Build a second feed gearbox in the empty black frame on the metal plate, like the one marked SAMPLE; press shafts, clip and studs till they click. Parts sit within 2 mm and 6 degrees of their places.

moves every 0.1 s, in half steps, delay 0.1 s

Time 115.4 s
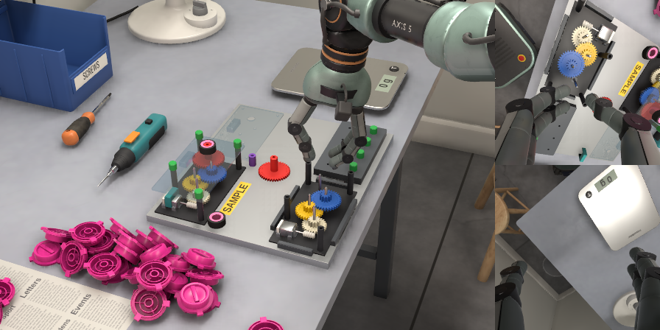C535 R550628601500600500417500444126t500425646i512574647m488574647e611545557 L517660482486599500401486497018t500518646i512483646m488483647e564582416

L464510529503422490500
L466510528504424492500
L464510529507422492500
L464512529508422494500
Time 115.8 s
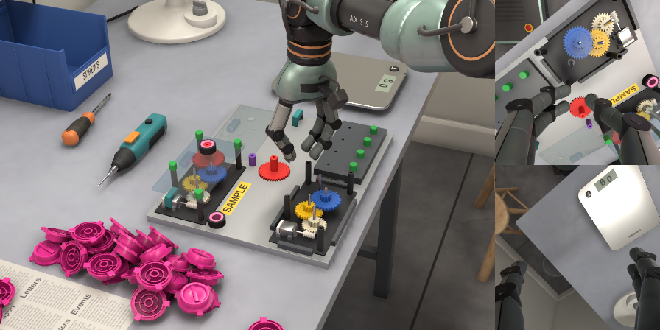C535 R549628601500600500417500444126t500425646i512574647m488574647e611545557 L509662489494600496416493446018t500518646i512483646m488483647e556585426

L463512530508422494500
L463512530509424496500
L463512527510424497500
L465514526510424497500
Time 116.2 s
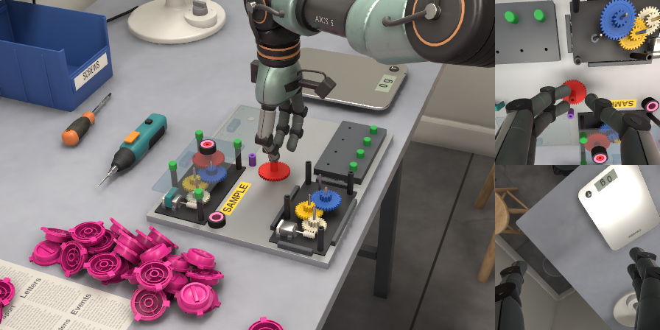C535 R549628601500600500417500444126t500425646i512574647m488574647e611545557 L501665495500600500457500410018t500518646i512483646m488483647e549585434

L469514525509436498500
L474514522507452500500
L487508512504472502500
L495502504501488502500
